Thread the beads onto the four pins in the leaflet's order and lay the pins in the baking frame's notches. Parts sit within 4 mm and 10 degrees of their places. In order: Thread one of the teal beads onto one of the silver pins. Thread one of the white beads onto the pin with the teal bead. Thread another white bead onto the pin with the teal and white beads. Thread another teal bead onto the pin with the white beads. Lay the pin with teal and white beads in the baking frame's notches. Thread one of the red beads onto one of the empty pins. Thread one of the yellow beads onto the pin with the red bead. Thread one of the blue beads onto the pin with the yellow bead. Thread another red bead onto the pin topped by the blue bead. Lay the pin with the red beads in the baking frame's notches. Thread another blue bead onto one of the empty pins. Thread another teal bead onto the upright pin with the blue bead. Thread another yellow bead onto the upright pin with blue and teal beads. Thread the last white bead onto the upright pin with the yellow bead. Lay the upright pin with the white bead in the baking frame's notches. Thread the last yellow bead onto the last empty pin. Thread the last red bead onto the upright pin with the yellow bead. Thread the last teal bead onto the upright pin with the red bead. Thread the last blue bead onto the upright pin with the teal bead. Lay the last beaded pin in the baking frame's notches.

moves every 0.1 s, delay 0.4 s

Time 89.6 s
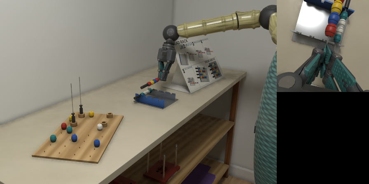C519 R536615626482595475417500556001e662535618

hold
hold
hold
R499509499
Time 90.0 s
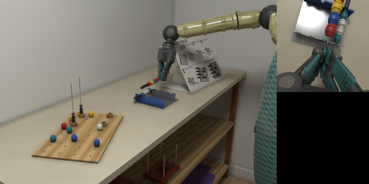C519 R536615626483595475417500556001e662535618

R499519498e497508503
R499527497e497510503
R499529498e496509503
R500522498e497507502
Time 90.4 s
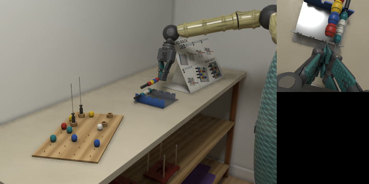C519 R536615626482595475417500556001e662535617

R500514499500501500500e498506502
R500509499e499504501
R500507500
R500504500
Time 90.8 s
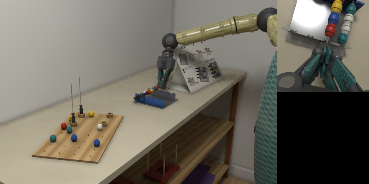C519 R536626625483595474417500556001e660538619

R501501500
R502500502
R502500503
hold
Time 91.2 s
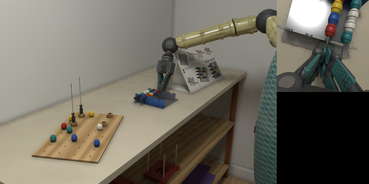C519 R536630625483595475417500557001e659540619

R501500501500500500514
hold
R501500500
hold
